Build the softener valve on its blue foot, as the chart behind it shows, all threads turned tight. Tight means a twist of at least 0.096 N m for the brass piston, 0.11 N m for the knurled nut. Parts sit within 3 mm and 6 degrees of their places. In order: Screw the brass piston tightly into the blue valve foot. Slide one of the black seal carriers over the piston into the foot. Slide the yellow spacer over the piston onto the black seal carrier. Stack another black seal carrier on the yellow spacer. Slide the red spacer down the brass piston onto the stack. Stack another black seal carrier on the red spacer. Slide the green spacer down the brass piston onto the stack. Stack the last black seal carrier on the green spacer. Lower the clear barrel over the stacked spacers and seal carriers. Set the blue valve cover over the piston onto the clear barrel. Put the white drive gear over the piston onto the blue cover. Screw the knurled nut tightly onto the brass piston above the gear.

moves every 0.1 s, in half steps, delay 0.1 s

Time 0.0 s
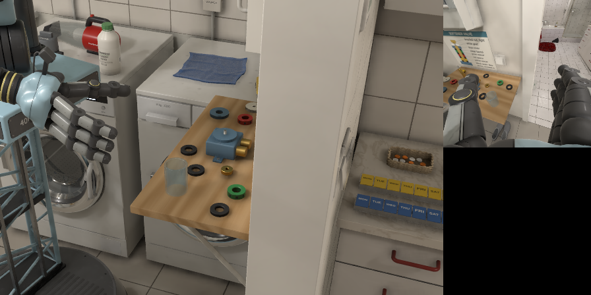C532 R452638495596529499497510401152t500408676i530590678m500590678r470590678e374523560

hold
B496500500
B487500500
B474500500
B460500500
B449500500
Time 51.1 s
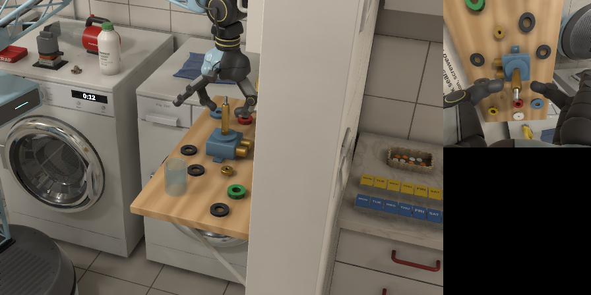C532 R508678575500600500410500543050t500462659i530623658m500535661r470624658e413605641

R499496502498496499500
R502492510496474494500
R501494521493450488500
R494504526486432482500
R486520529483422481500
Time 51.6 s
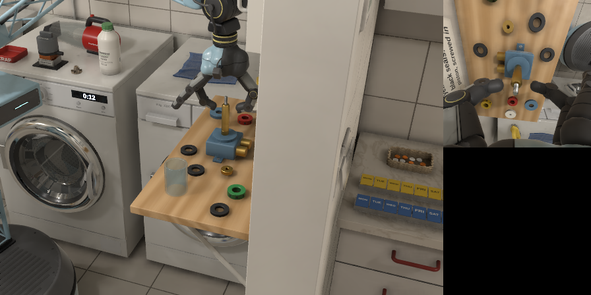C532 R508677577506600497402507520050t500462659i530624657m500535661r470624657e410601644

R473528525477420483500
R461530512475422484500e430438536
R452532504473424487500e428438521
R443534493470428488500
R441538485468430489500
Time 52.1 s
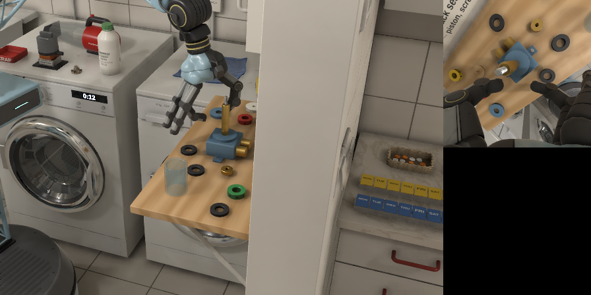C532 R500685581526596488415517450050t500462659i530624657m500536661r470624657e393586652

R440540478467434491500
R443542471466438493500
R451544468467442495500
R460542472469448496500
R474534481475462497500
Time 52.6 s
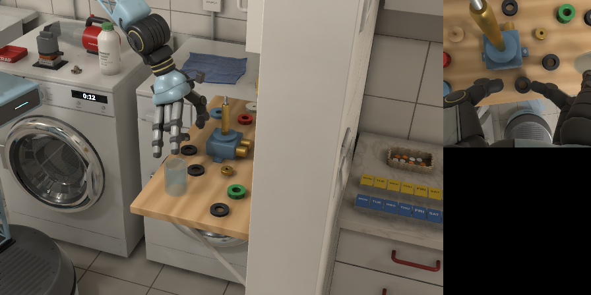C532 R486696575542588480458500409050t500462659i530624657m500536661r470624657e378571642

R487518490487482498500
hold
R500500500500500500500
hold
hold
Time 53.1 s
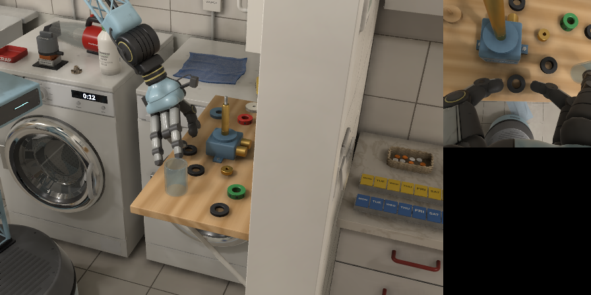C532 R484699573546586478470492405050t500462659i530624657m500536661r470624657e375568635

R497516501
R495532502
R496536500
R500526500
R500518500
